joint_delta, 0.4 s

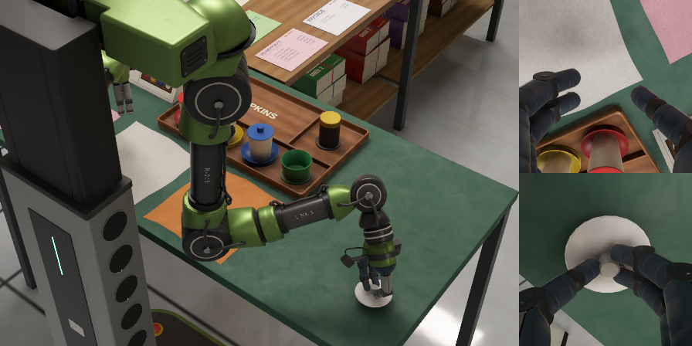R joints 47 -11 120 -38 -94 -114, 249 -500 822, 0 0 -100, 51 86 0, 8, tips 0 -12 145, 12 12 146, -12 13 146. L joints 13 -23 143 -25 -88 -145, 322 325 903, 0 0 -100, 58 81 0, 44, tips 0 31 146, 12 -30 147, -12 -30 147. Torso joints 606. Base. Camera -771 -979 2168, 58 45 -67, 61 -79 -1

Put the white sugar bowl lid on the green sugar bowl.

R418504588496435432492t500506498i500495498m500493497 L500500500500500500501t500500500i500500500m500500500 B500500500
